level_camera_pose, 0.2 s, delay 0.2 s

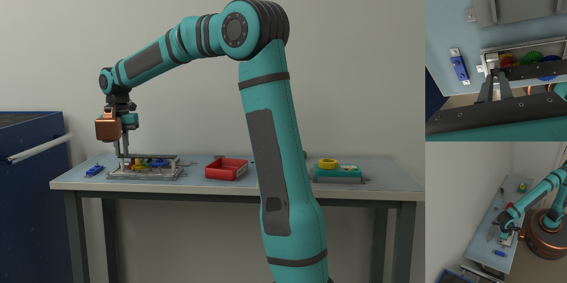R -296 303 1230, 1 100 0, 100 -1 -8, 15. Camera 379, -1 22 98, 100 2 0
R426576557501600500600499492015

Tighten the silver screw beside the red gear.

R426576558500600500582500557015
